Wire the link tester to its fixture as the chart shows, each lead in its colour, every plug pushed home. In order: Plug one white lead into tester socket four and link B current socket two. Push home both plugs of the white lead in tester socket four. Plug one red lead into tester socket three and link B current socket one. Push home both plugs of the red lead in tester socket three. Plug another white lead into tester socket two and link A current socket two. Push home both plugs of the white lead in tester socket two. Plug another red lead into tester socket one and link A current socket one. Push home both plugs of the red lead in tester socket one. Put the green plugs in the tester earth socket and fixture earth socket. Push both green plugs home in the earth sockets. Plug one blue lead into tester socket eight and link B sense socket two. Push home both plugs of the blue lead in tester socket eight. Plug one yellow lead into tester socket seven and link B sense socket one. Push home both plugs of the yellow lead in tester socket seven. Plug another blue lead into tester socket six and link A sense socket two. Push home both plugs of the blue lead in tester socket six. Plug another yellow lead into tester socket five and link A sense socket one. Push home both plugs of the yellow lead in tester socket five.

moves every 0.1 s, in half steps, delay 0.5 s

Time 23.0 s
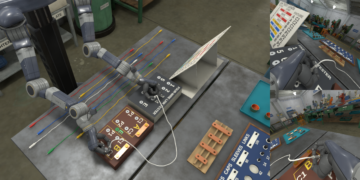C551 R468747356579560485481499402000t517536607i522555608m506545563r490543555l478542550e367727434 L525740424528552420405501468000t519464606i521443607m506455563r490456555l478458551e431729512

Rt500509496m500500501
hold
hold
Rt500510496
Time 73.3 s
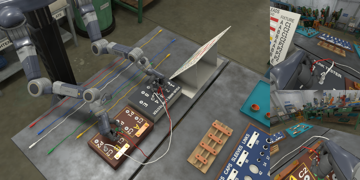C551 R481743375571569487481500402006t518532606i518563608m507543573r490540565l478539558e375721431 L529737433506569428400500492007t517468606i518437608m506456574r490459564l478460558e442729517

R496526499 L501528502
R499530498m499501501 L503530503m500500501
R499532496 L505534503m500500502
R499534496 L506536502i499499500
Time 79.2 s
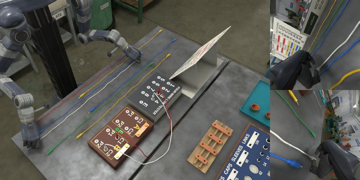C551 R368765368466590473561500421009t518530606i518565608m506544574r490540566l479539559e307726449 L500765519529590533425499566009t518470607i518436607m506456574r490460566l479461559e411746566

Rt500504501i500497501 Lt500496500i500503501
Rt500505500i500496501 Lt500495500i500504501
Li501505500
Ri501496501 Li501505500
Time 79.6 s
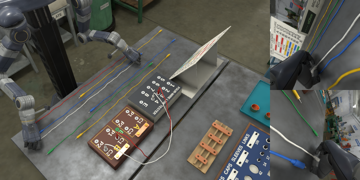C551 R368765368465590473561500421009t517530606i518564607m506544574r490540566l479539559e307725449 L500766519529590533425500566009t517470606i518435607m506456574r490460566l479461559e411746566

Ri500496501 Li501504500
Rt500501500i500496501 Lt501499500i500504501
Rt500500499i500498499 Lt501500499i500502500
Rt502508495i502491495m500500497r500500498l500500498 Lt502491495i502509496m500500498r500500498l500500498
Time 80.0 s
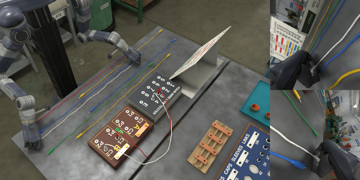C551 R368765368465590473561500421003t517534606i518561607m506544574r490540566l479539559e307725449 L500766519529590533425500566003t517466606i518439607m506456574r490460566l479461559e411746566

Rt502516491i503485491r500500497l501500497 Lt503483490i503516490m500500497r500500497
Rt502517490i503484491m500500497r500500497 Lt503481489i503518489m500500497l501500497
Rt502518490i503483491m500500497r500500497l501501497 Lt503481489m500500497r500500497
Ri503482490m500500497r500500497 Li503518489m500500497r500500497l501499498
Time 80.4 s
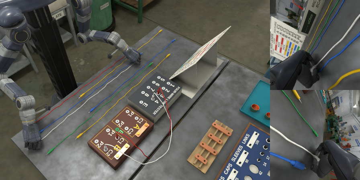C551 R368765368465590473561500421002t517535606i518559607m506544574r490540566l479539559e307725449 L500766519529590533425500566002t517466606i518442607m506456574r490460566l479461559e411746566

Rt502518489m500500497r500500497l500500498 Lt503480488m500500497l500500498
Rm500500497r500500497l500500498 Li503518488m500500497r500500497l500500498
hold
R497504503500500500500i504482489m500500497r500501497l500501498 L499504504500500500500m500500497r500499497l500499498
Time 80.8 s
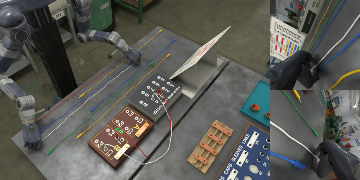C551 R368765368465590473561500421000t518536605i519559607m506544570r490540563l479540556e307725449 L500765519529590533425501566000t517465606i519443607m506456571r490460562l479461556e411746566

R503492505499500498500 L498494499497500497500
R508476508496500493500 L499478498493500494500m500500497l500499498
R519450513488498484500t502517489i504483489m500501498r500501499l500501499 L500452492487498488500t503481488i503517489m500499498r500499499
R528434520481498476500t501513492i502487492m500501498r500501499 L503434488478498482500t502486492i502514492m500499498r500499498l500499498
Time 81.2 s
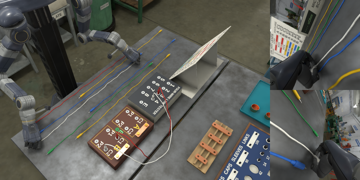C551 R368765368465590473561500421000t518536606i518558607m506544566r490540559l479540553e307725449 L500765519529590533425500566000t517465606i519443607m506456567r490460559l479460554e411746566

R537424524477496469500t501508495i502491495m500501498r499501498l500501498 L506424485469496475500t501490495i501510495m500499498
R543420524472496464500t500507497i499493496r499501499l500501499e494514544 L508422486464496472500i501509495r499499499
R538434519476496467500t502507497i496492495r499502499e454462500 L507438488469496475500r499498500
R529456516482496474500t503510495i500489493e435430470 L506456491477496479500t501488493i502511493
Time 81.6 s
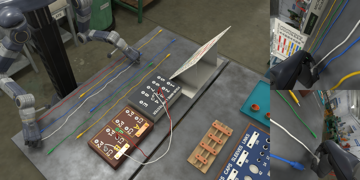C551 R370760369471591469561492421000t518536606i518558608m506544564r490541557l478541552e307727452 L500760518534590528425508565000t517465606i519443607m506456564r490459557l478459552e410746567

R521468514485496479500t503512493i502488492r500501500e448436471 L506466491480498482500t501489494i502510494r500499500
R523466514485496479500t502508496i502491495e466452481 L506466493479498484500t501490495i502509495m500500501
R533450515481496472500t501507497i502492496e480470489 L509452488472496480500
R549432517477496463500e499494496 L514434479463492476500
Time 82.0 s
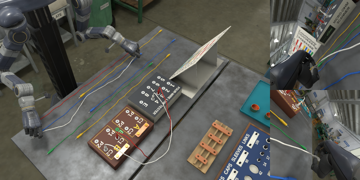C551 R381743373497587451557461428000t517536605i519558608m506545562r490543555l478543550e303726458 L503744513551586507427539557001t517465607i518443608m506455562r490457556l478458550e406745570

R558424509483498456500t501508496i501492495e517516492 L517424467456492480500t502489494i502510494
R562418500490500454500t501507496e539536488 L518420455454492486500t501490495i501509495
R563418490499502456500t501508496e553540473 L519420445453490496500
R563420482508504456500t501510495i502490494l500499501e567536460 L521420437453490504500
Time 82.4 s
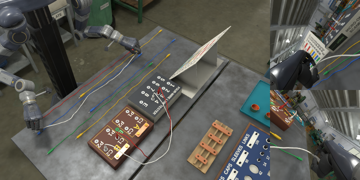C551 R386735375511580441552445434000t518536605i519557607m506545562r490543555l478543550e294715453 L504735510561579495432556548001t517465607i519443608m506455562r490457556l478458550e404744573

R561424473517504459500t501509496i502492495l500499500e571520443 L520422433455492513500
R560426469525504461500t501510495i502490494e571498428 L519424430456494519500t502488494i503511494
R561426467529504460500t502512494i502488492l501500500e569478419 L519426429456496524500t502486492i503513492
R562428463533504461500t502514492i502486490e570464417 L522430425458498526500
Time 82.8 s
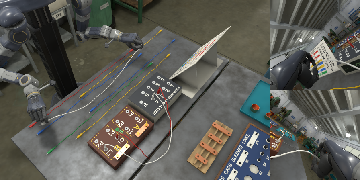C551 R403715375538567436527426439000t518536605i518557607m506545562r490543555l478543550e302721449 L509715498570566473436575517001t517465607i518443608m506455563r490457556l478458550e411746566

R563434457535504464500t502516491i503484489e572458424 L528436425459500528500t502488493
R568438454535504464500t502518490i503483488e574454433 L535440422459502530500t503486492i503515490
R573446451534500466500e575454444 L545448423460504533500t503483490i504517488
R577456446534498468500e575454454 L553456425462508533500t503482489i504518487
